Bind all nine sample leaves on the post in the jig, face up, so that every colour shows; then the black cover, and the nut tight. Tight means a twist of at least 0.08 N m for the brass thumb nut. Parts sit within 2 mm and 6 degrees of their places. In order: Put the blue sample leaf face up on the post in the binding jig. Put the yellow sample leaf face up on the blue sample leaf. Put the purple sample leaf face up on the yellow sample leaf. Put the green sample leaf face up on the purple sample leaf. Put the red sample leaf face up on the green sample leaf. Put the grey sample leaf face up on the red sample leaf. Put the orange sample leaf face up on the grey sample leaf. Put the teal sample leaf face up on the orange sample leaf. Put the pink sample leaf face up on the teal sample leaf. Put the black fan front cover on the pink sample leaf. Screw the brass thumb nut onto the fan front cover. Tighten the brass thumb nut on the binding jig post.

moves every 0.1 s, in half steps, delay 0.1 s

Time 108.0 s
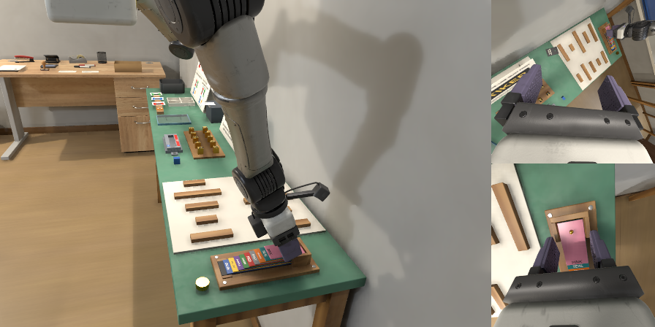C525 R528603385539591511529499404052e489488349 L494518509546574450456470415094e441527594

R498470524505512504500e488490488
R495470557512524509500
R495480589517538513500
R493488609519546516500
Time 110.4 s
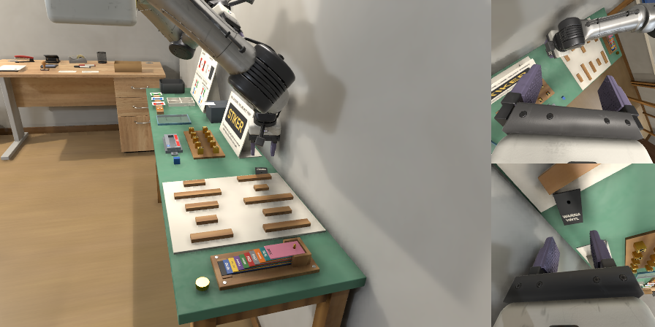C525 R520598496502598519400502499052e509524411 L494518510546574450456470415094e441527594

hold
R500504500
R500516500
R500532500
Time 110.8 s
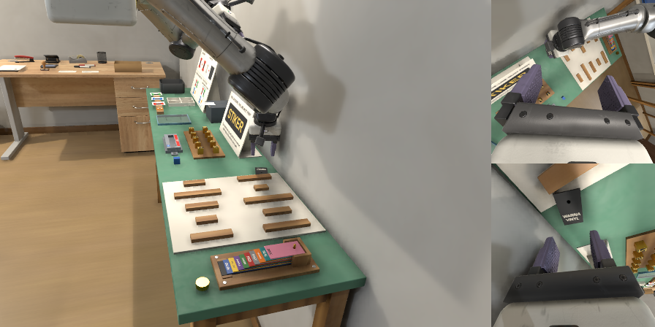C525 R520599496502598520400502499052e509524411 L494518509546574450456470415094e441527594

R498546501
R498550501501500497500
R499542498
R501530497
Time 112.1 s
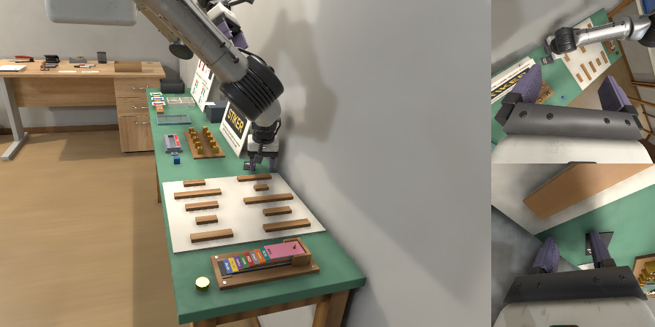C525 R520612496503598520400503499045e505529415 L494519509546574450456470415094e441527594

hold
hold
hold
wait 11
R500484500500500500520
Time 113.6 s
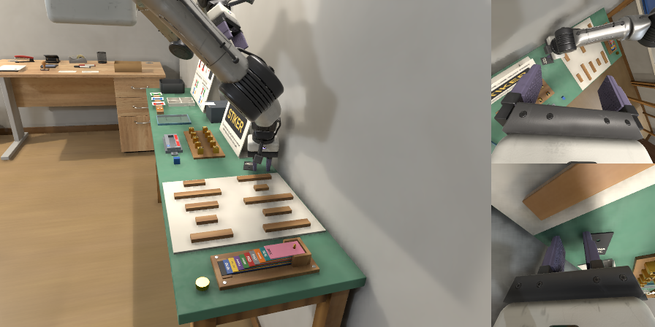C525 R520612496503598520400503499032e505529415 L494518509546574450456470415094e441527594

R498466501
R491448512505502501500
R479442527514504503500
R465452540521508504500
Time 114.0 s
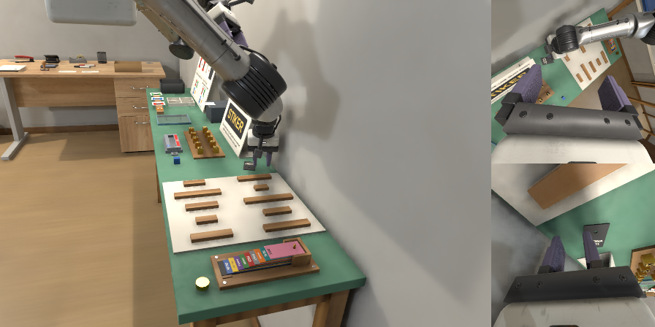C525 R519604497503597522400503500037e507527412 L494518509546574450456470415094e441527594

R460470543525508503500e489510493
R464486538521506504500e487512498
R477492528515504502500e491510501
R489498513
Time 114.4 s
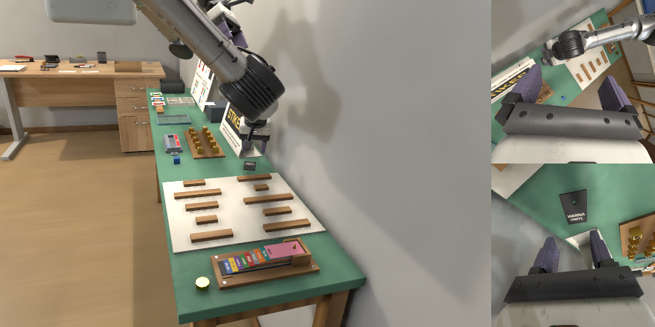C525 R511598506502593538400500506052e504529411 L494519510546574450456470415094e441527594

hold
R500500500
hold
R500502500
R500516500
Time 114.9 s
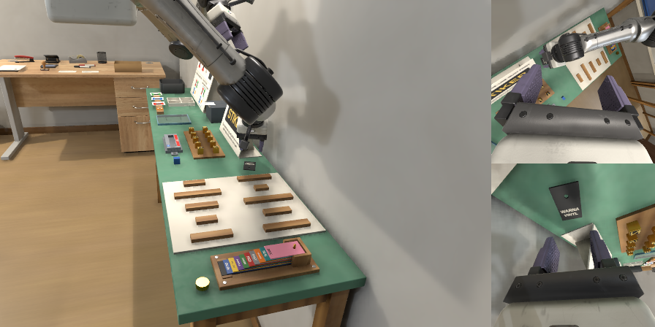C525 R511598506502592538400500506052e504530411 L494518509546574450456470415094e441527594

R500534500
R497546499
R497550499
R497542499502500499500
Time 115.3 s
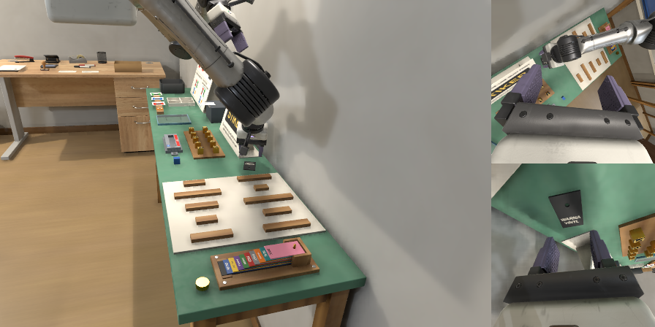C525 R510605506502592538400500506052e502533413 L494518509546574450456470415094e441527594

R500530500
R502518499
R503510501
R501504502
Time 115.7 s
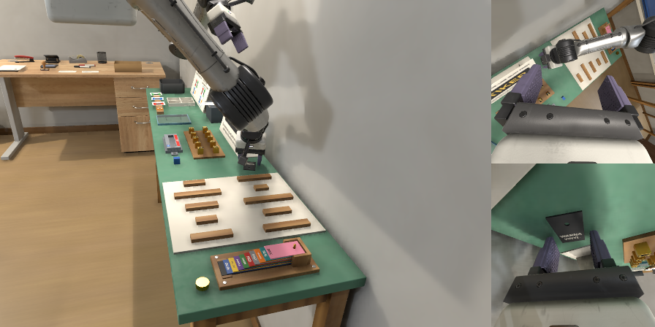C525 R511611506502592539400500506052e500534414 L494518509546574450456470415094e441527594

R498502501
R500502500
hold
R500502500500500500480
hold
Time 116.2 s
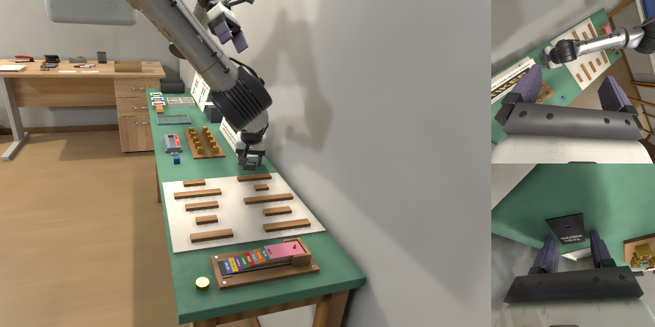C525 R510612506502592539400500506052e500534415 L494519509546574450456470415094e441527594

hold
hold
hold
hold
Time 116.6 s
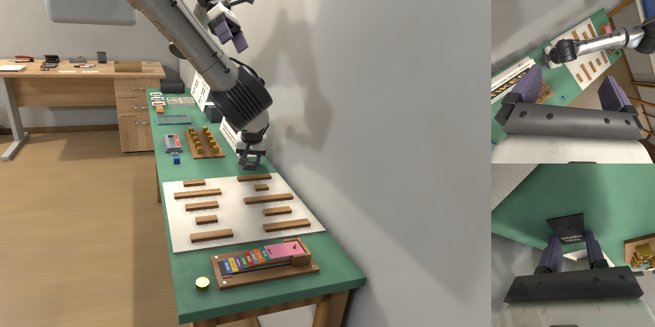C525 R511612506502592539400500506039e500534415 L494519509546574450456470415094e441527594

hold
hold
R500482496500498500490
R501464486500494500500
R505456455500480500500
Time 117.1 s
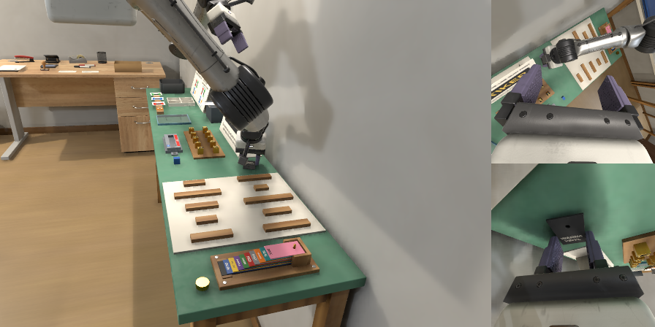C525 R510608505502592539400500504039e501533412 L494519510546574450456470415094e441527594

R508462420500464500500
R512470397500454500500
R510480389499450503500
R510486389499448503500e521438427
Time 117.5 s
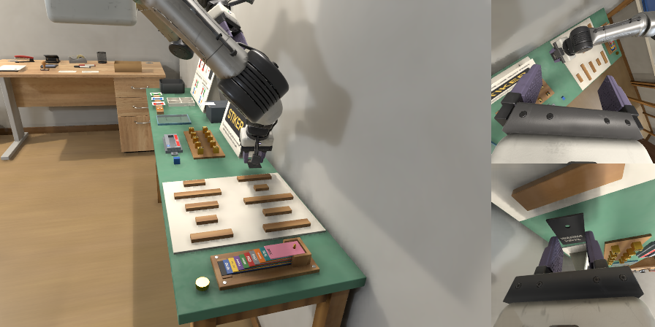C525 R512602486490592538403500475039e506522397 L494518509546574450456470415094e441527594

R509486387501446502500
R512486385500446500500
R511490383498448501500
R511490386499448503500
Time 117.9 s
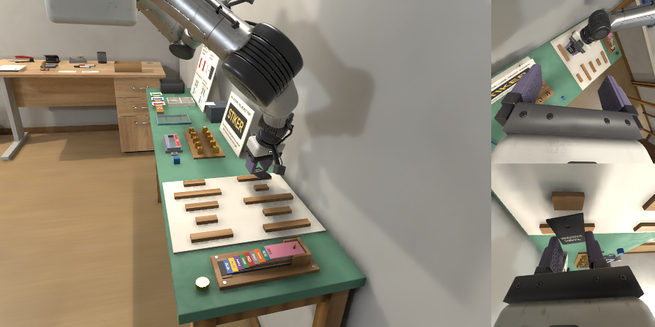C525 R515599463477592531419500441039e508511382 L494518509546574450456470415094e441527594

R511492386501448502500
R512494385500448500500
R512496385500446500500
R512498385500446500500e490468464
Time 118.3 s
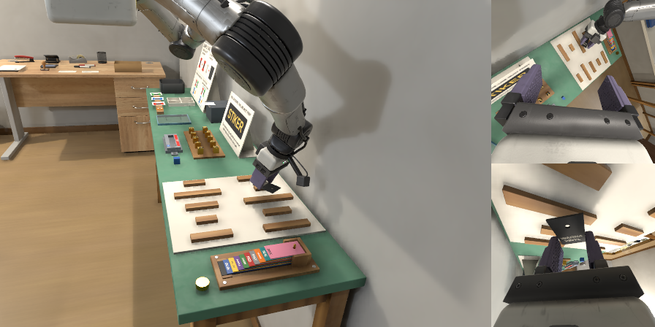C525 R517597439466592521446499416039e504505371 L494518509546574450456470415094e441527594

R512498385501448502500
R514500384498448501500
R514502384500448500500
R514504384500446500500
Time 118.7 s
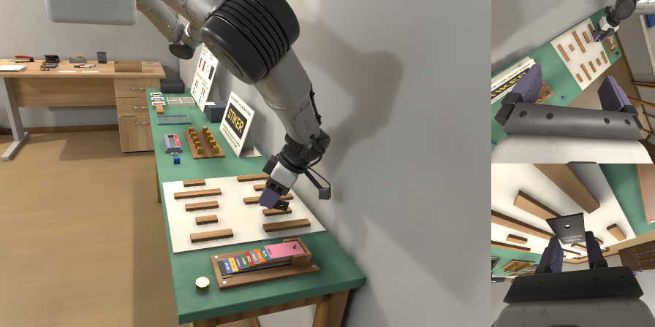C525 R520597415460591507481500402039e501500364 L494519509546574450456470415094e441527594

R514504384500446500500
R513504387500448500500
R513506394501452502500e490484483
R511506414500462500500
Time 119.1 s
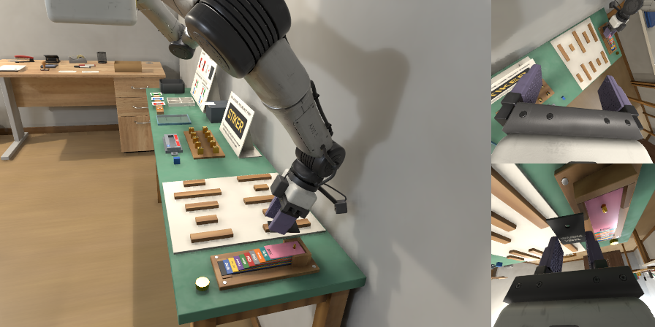C525 R523598389460591492521501402039e498497359 L494518509546574450456470415094e441527594

R510502443500474500500
R503502470498486501500
hold
R500500500500498500500
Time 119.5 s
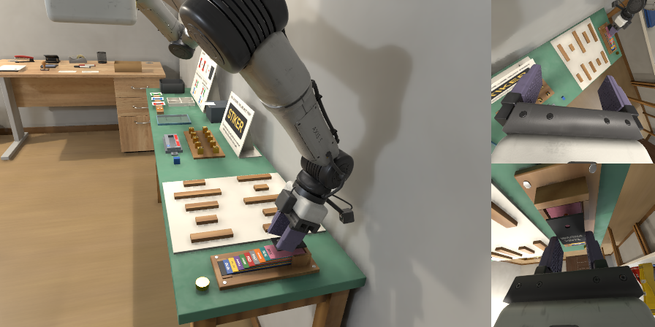C525 R524599384460591488529500404039e497496358 L494519509546574450456470415094e440527594

R501500502
hold
hold
R501502502
R501506502
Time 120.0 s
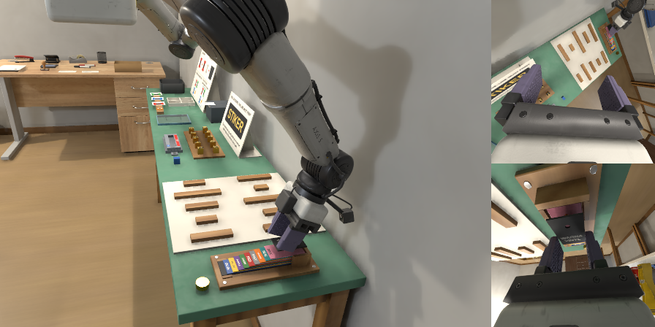C525 R524599384460591488530500405039e497496358 L494519509546574450456470415094e440527594

R501510502
R500510500
R501508497
R500506496
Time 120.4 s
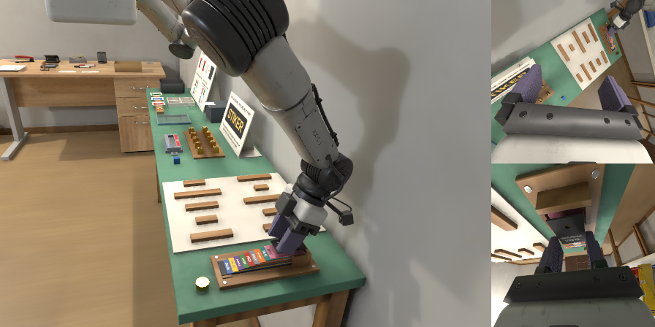C525 R524600384460591488530500405039e497497359 L494518509546574450456470415094e440527594

R497506499
R495506503
R499504503
R503504501
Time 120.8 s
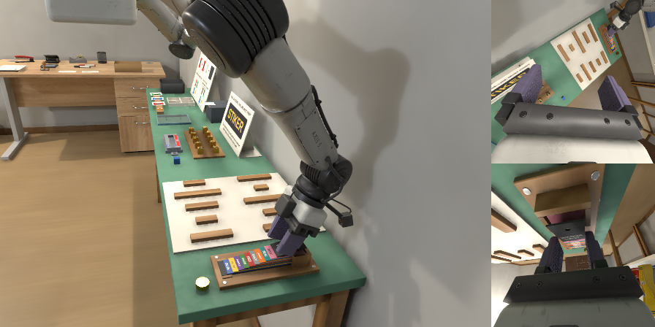C525 R524601384460591488530500405039e498498360 L494519509546574450456470415094e440527594

R502502499
R497502499
R497502502
R499504503
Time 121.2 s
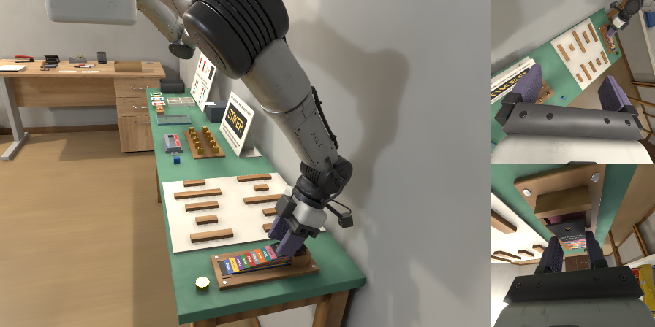C525 R524602384461591488530500405039e498498360 L494518509546574450456470415094e440527594

R501504502499500503500
R500502500499500503514
R500502500498500501513
R500502500500500500500
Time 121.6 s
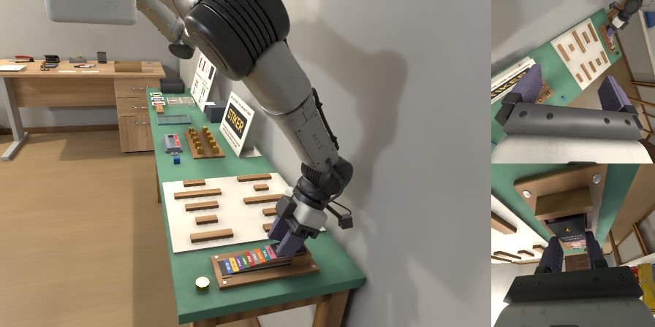C525 R524602384459590487530500405043e498499361 L494518509546574450456470415094e440527594

R500500500
hold
hold
hold
hold
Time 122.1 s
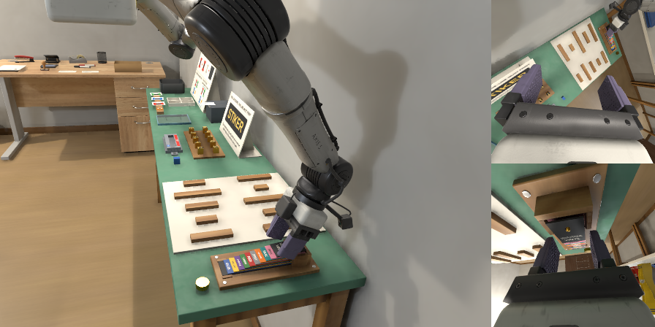C525 R524602384459590487530500405052e498499360 L494518509546574450456470415094e440527594

hold
hold
R500500500500500500480
hold
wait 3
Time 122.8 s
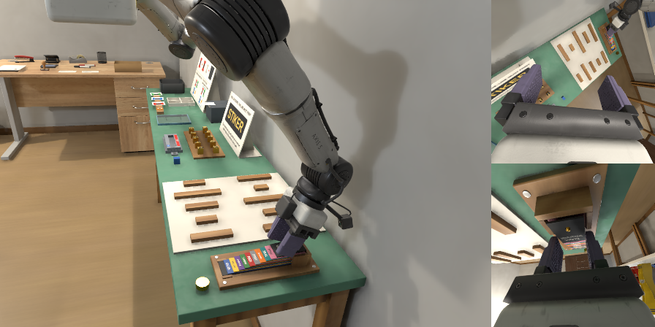C525 R524602384459590487530500405039e498498360 L494518509546574450456470415094e440527594

hold
hold
R500500500500500500490
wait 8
R500492500
R500482500
R500480500499500503500
R502484499498500508500
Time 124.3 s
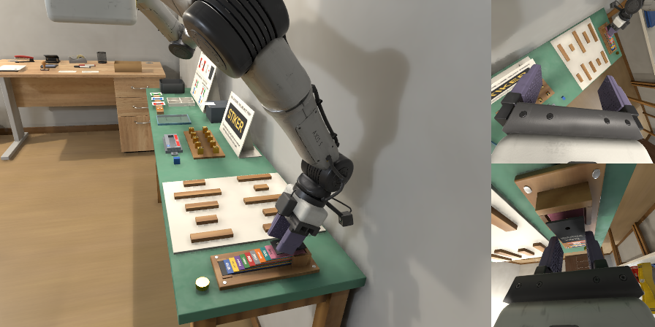C525 R524599384458590487530500405039e498497359 L494519509546574450456470415094e440527594

R503490501498500513500
R503494501497500514500
R500496500496500509500
hold
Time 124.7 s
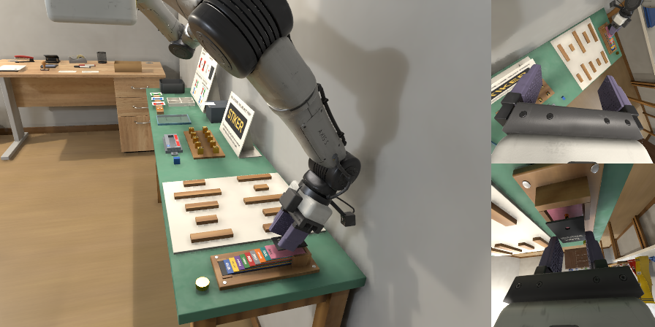C525 R524598384452586485530501405039e499498362 L494518510546574450456470415094e440527594

hold
hold
R500506500
R500510500
R500512500
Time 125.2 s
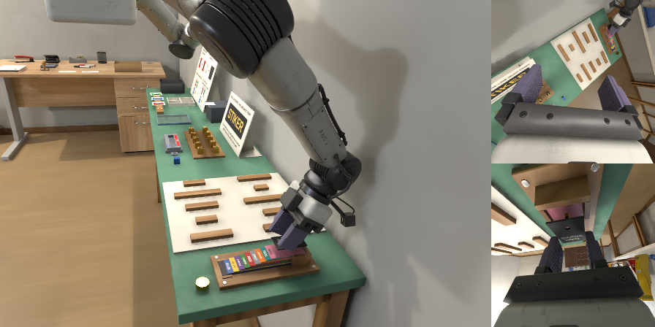C525 R524598384451586485530500405039e500499362 L494518509546574450456470415094e440527594

R502512499
R501510497
R498506497
R496504500
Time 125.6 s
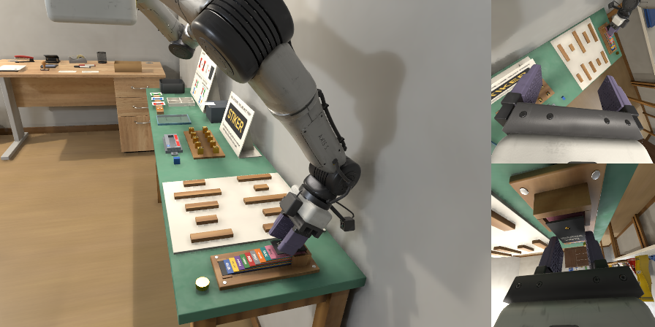C525 R524601384451586485530500405039e500500363 L494518510546574450456470415094e440527594

R498504504
R502502503
R504502500
R501500497
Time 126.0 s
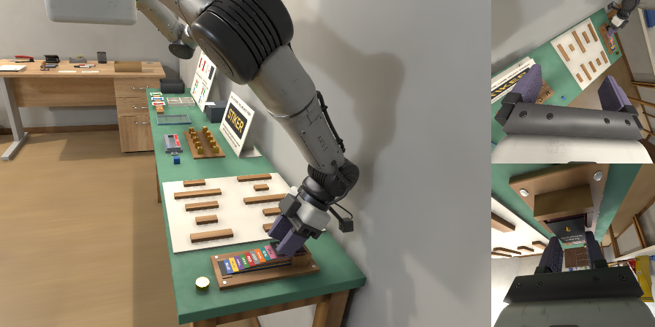C525 R524601384451586485530500405039e500500363 L494519510546574450456470415094e440527594

R496502498
R497502499
R502502503
R502502503499500503500
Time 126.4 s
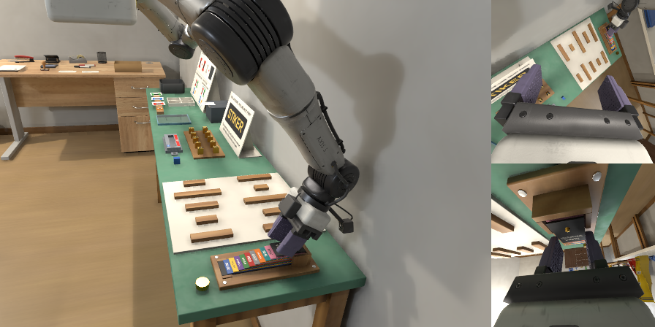C525 R524602384451586485530500405039e500500363 L494519509546574450456470415094e440527594

R500500500498500504515
R499500498498500504513
hold
hold
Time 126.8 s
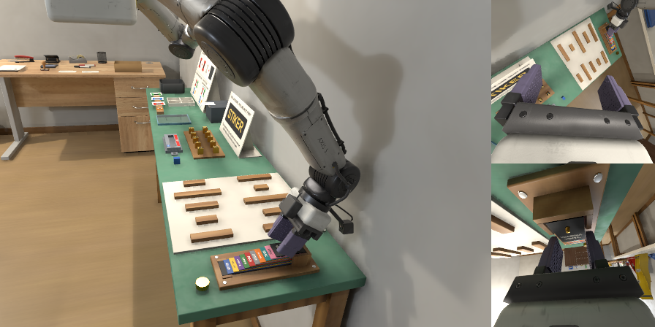C525 R524602384450585484530500405049e500501364 L494519509546574450456470415094e440527594

hold
hold
R493486497501500497500
R486474492503500493486
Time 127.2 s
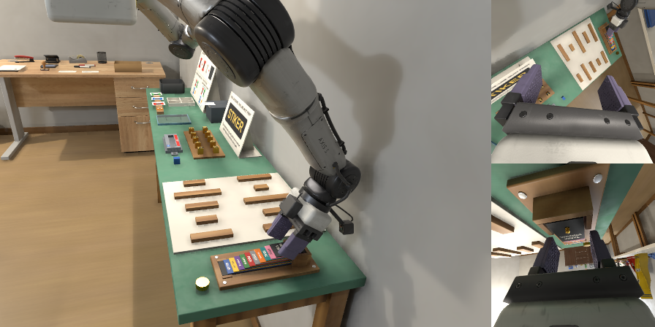C525 R523601384450585484530500405052e500500363 L494518510546574450456470415094e440527594

R462474476504500484500e466456443
R437486466508500474500e444448426
R420496460509500469500
R417502459511500468500
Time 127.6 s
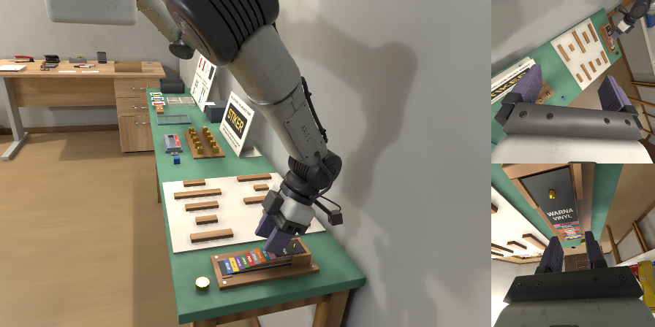C525 R512597378465593488530499405038e490491350 L494519509546574450456470415094e441527595

R421506461511500468500
R422508460511500468500
R422512460511502468500
R426514463510502470500
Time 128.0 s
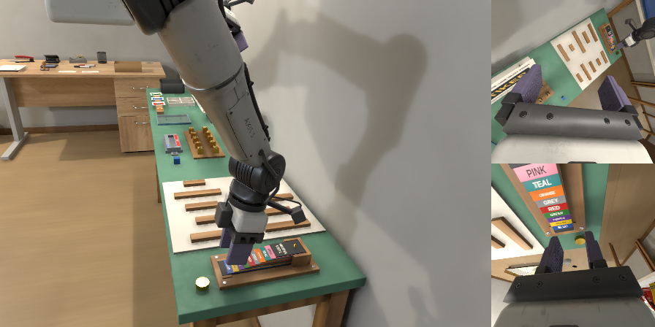C525 R494599369490599496529499404038e476483339 L494518509546574450456470415094e441527595

R444512473510500478500
R464508482507500484500
R482504490
R493502497501500497500
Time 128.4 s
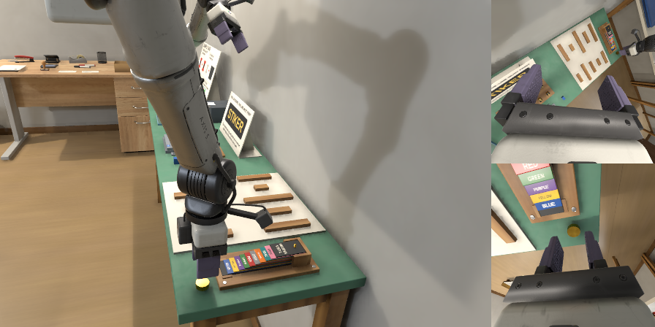C525 R487601365500600500529500404038e470480337 L494518509546574450456470415094e441527595

R500500500
hold
R500502500
R500516500
R500532500
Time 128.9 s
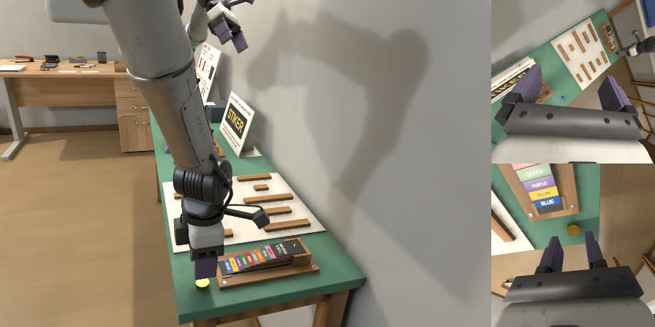C525 R487601365500600500529500404038e471481337 L494519509546574450456470415094e441527594

R501542502
R500540500
R500534500
R500524500
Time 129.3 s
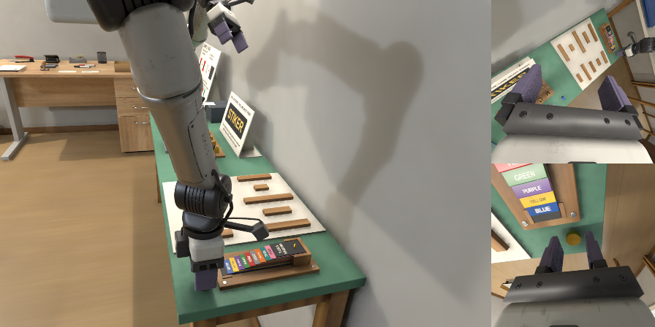C525 R487609365500600500529500404038e474487340 L494518510546574450456470415094e441527594

R500514500
hold
R500500500
R500498500500500500477
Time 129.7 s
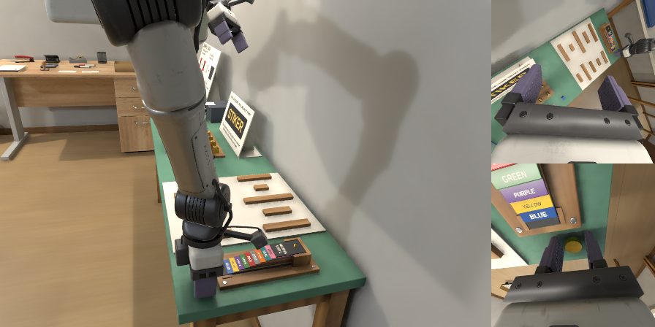C525 R487612365500600500529500404038e475489340 L494518509546574450456470415094e441527594

R500500500
hold
hold
hold
hold
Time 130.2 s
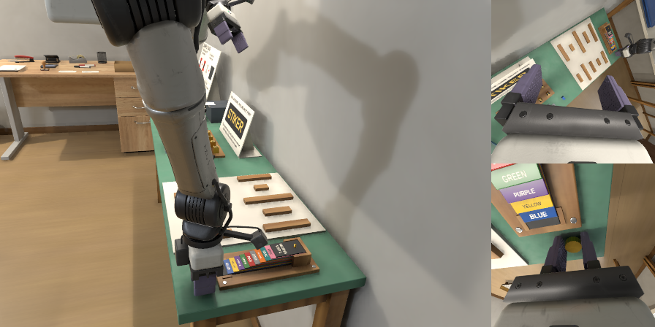C525 R487612365500600500529500404024e475489340 L494519509546574450456470415094e441527594

hold
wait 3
R500482500
R503460501
R512440504
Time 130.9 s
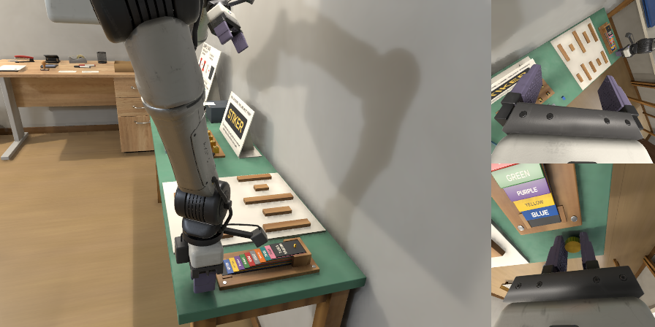C525 R487608366500600500529500404024e473486339 L494518510546574450456470415094e441527595

R525430511
R549442524
R572462534
R590480544
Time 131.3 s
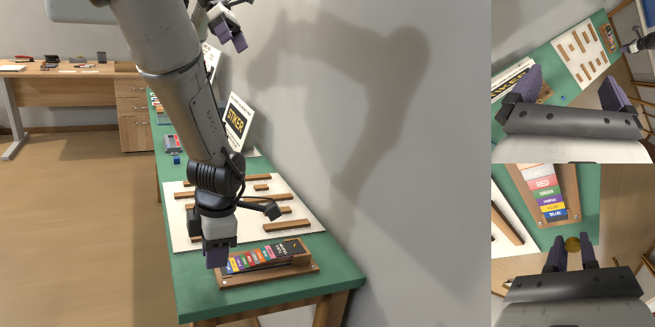C525 R496597370500600500529500404024e472480337 L494519509546574450456470415094e441527594

R594490544
R594498544e551526530
R594502544
R592504545
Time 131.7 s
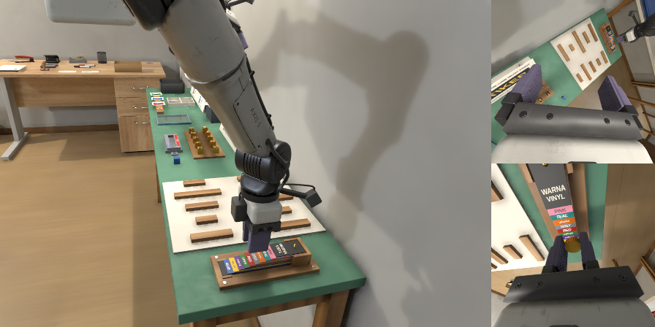C525 R516596379500600500529501404024e481485343 L494519509546574450456470415094e441527594

R585508540
R565508531499500498500
R546506521
R522502510
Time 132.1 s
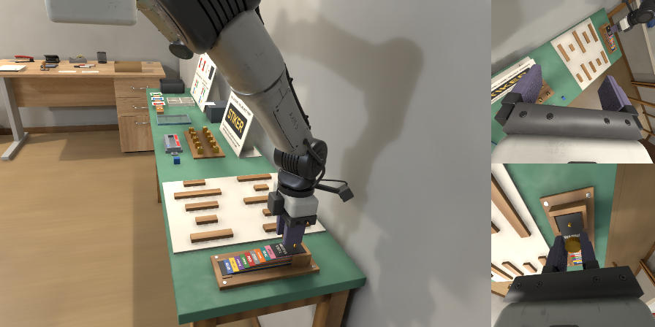C525 R530597386500600500529500404024e489490349 L494518510546574450456470415094e441527594

hold
hold
hold
R507508503
R515516505
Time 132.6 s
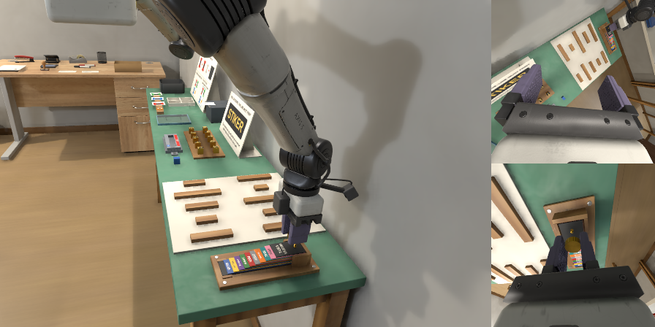C525 R531597386500600500529500404024e490491350 L494518509546574450456470415094e441527594

R512516504
R505512501
R499510498
R499508498
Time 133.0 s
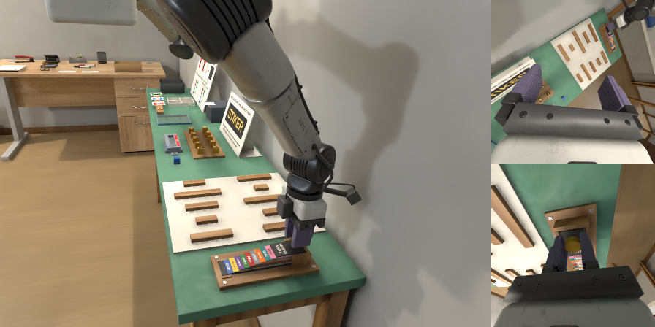C525 R533601387500600500529500404024e492493352 L494519509546574450456470415094e441527594

R500506500
R500504500
hold
hold
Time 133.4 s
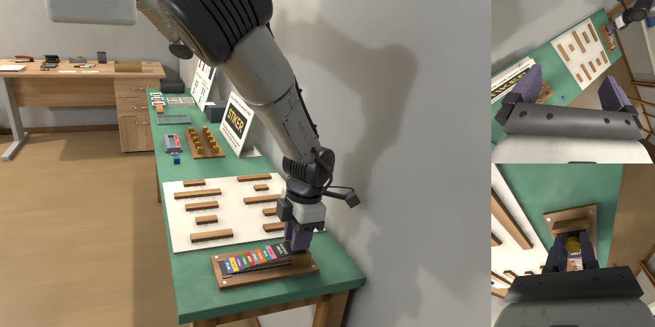C525 R533602387500600500529500404024e492493353 L494519509546574450456470415094e441527594

R500500500500502500500
R500502500500516500500
R500504500500534500500
R500504500500556500500
R500504500500574500500
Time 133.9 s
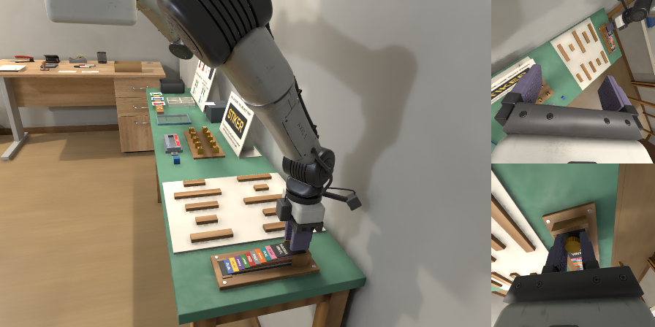C525 R533602387500600500514500401024e491494352 L494518509546574450456470415094e441527594

R500504500500588500500
R500504500500592500500
R500504500500594500500
R500504500500594500500
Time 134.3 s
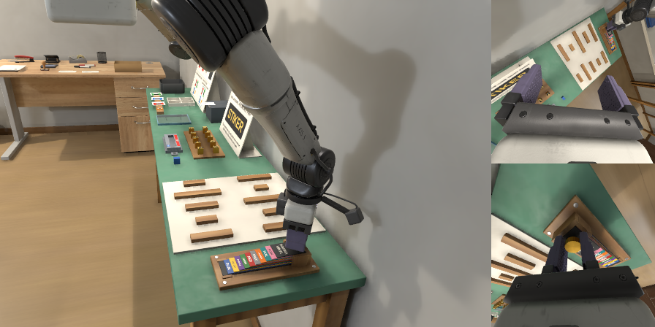C525 R533602387500600500447500415024e490495352 L494519509546574450456470415094e441527594

R500504500500594500500
R500502500500594500500
R500502500500594500500
R500504500500594500500
